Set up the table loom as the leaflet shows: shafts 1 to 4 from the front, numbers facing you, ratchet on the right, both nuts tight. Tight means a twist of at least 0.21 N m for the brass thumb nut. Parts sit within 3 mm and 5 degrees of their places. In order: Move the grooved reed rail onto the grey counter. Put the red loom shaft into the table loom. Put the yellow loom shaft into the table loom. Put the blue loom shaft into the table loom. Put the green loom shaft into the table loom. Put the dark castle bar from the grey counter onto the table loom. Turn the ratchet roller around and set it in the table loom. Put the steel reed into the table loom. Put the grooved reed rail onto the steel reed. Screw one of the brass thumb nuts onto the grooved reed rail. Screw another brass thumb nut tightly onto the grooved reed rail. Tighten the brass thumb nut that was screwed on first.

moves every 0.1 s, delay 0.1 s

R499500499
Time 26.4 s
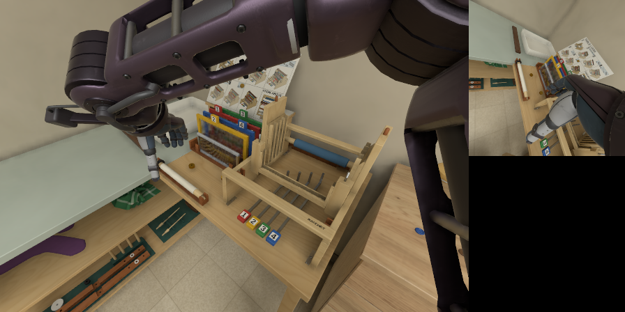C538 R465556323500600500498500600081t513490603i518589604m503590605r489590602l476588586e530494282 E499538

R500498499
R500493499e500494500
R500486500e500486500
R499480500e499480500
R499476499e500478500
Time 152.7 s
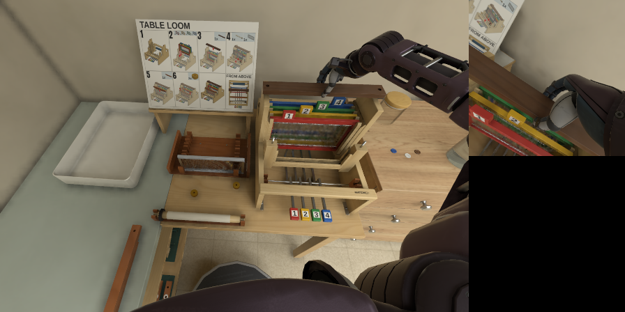C556 R567596381483598504505497600039t512511604i520563605m506563604r491536547l482535543e597548293 E490556

R500499498
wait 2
R499500499
R499501499
R498502499
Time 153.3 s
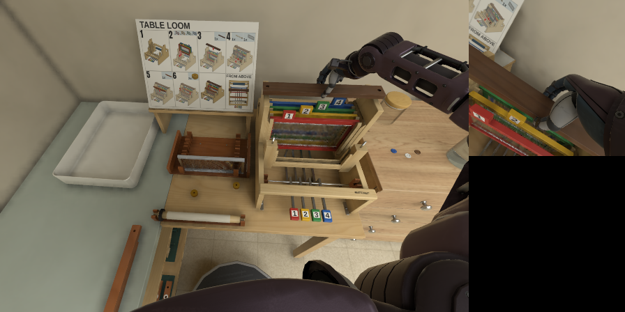C556 R567597381483598504505497600039t513512604i520563605m506563604r491536547l482535543e598548293 E490556

R498502499
R499502499
R499502499
R499502498
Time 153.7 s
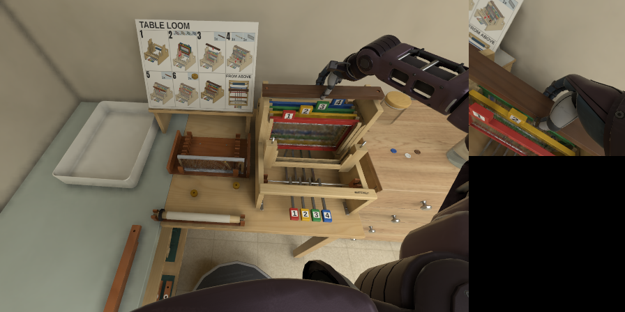C556 R567598381483598504505497600039t512512604i520563605m506563604r491536547l482535543e597549293 E490556

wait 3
R499499499t501508499i499496499m500497499
Rt500499500i500499500m500499500
Rt500498500i500502500m500502500
Rt500496500i500504500m500504500
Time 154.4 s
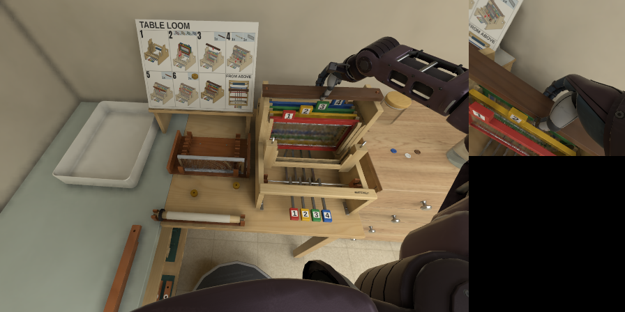C556 R567599381483598504505497600041t512511604i519564605m506564605r491536547l482535543e597549293 E490556

Rt500494500i500510500m500508500r500500501l500500501
Ri500508500r501497503l500498504
Rt500498500i500505500r500499504l500499503
R499499499t500501500r500498504l501498504
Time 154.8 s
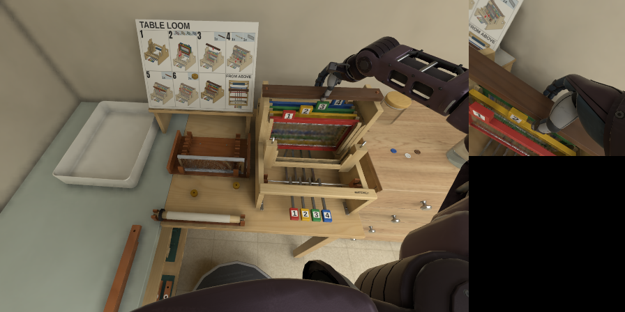C556 R567599381483598504505497600054t512505604i520572606m506571605r491535548l481535544e597549293 E490556

Rr500500505l500500502
hold
R498492498r500500503l500500501
R498480498r500500502l501500501
